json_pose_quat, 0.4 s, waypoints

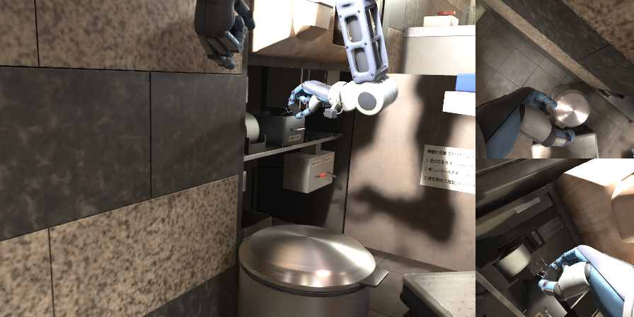R 593 -380 600, 37 -65 -66, 43 -51 74, 13, tips 15 22 104, 14 57 105, 5 38 52, -9 36 47. L 807 61 722, -57 -67 -48, -44 -24 87, 31, tips 12 -9 104, 12 -70 105, 5 -37 62, -9 -34 55. Camera 885 635 680, -14 -97 -20, -99 14 3
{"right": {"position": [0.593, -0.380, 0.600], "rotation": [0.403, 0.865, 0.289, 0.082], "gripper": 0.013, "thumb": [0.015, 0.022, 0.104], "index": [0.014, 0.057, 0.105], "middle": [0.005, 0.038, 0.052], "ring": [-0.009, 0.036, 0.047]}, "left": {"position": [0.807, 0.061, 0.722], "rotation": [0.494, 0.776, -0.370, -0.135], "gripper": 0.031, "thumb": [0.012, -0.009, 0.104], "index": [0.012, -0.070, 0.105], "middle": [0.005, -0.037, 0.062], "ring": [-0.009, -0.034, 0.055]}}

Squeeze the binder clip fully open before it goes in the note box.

{"right": {"position": [0.550, -0.428, 0.599], "rotation": [0.421, 0.860, 0.282, -0.065], "gripper": 0.000, "thumb": [0.016, 0.040, 0.098], "index": [0.016, 0.041, 0.100], "ring": [-0.009, 0.035, 0.047]}, "left": {"rotation": [0.493, 0.776, -0.369, -0.135], "gripper": 0.032, "ring": [-0.009, -0.034, 0.054]}}
